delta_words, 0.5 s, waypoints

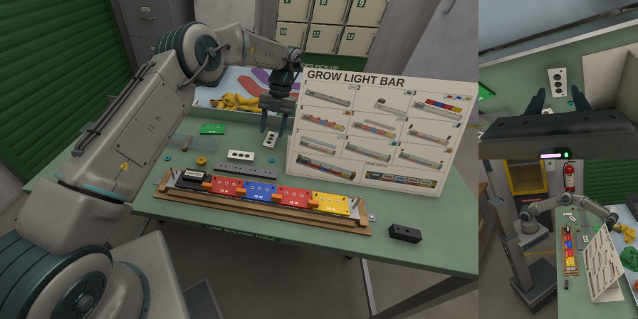R 115 465 604, -10 95 -28, 93 0 -36, 52. Base. Camera 509, 1 71 71, 100 -1 0

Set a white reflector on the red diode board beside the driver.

R right 1 down 28 near 1 tipaway 0
